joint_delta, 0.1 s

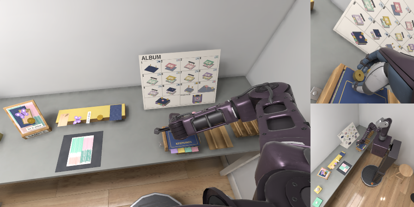R joints 64 46 -116 112 13 -71 116, 426 -175 933, 0 0 -100, 95 -31 0, 28, tips 12 18 104, 20 59 106, 6 59 105, -8 34 55, -18 33 50. Torso joints 863. Base. Camera 122 -20 1575, 57 -14 -81, -24 -97 0

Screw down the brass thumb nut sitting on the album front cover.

R545547438493432694364500t499499500i500500500m500499500r500500500l500500500 T501 B500500500
